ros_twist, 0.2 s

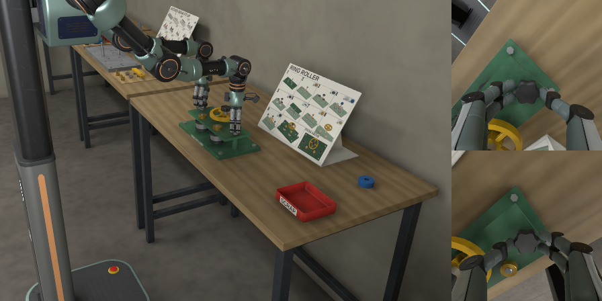R 595 -141 966, 0 0 -100, -56 -83 0, 38, tips 0 -28 145, 12 28 146, -12 26 147. L 596 139 965, 0 0 -100, 75 66 0, 38, tips 0 28 145, 12 -27 147, -12 -27 147. Base. Camera -267 -1544 1687, 45 77 -45, 87 -49 3

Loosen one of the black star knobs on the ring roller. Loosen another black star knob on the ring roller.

right_twist: {linear: {x: 0.000, y: 0.000, z: 0.000}, angular: {x: 0.00, y: 0.00, z: 0.00}}
right_gripper: {position: 0.031}
right_thumb: {thumb_x: 0.000, thumb_y: 0.009, thumb_z: 0.000}
right_index: {index_x: 0.000, index_y: -0.023, index_z: 0.005}
right_middle: {middle_x: 0.000, middle_y: -0.004, middle_z: 0.001}
left_twist: {linear: {x: 0.004, y: -0.002, z: 0.003}, angular: {x: 0.00, y: 0.00, z: 0.00}}
left_gripper: {position: 0.019}
left_thumb: {thumb_x: 0.000, thumb_y: 0.003, thumb_z: 0.001}
left_index: {index_x: 0.000, index_y: 0.028, index_z: 0.000}
left_middle: {middle_x: 0.000, middle_y: 0.028, middle_z: 0.000}
cmd_vel: {linear: {x: 0.000, y: 0.000}, angular: {z: 0.00}}
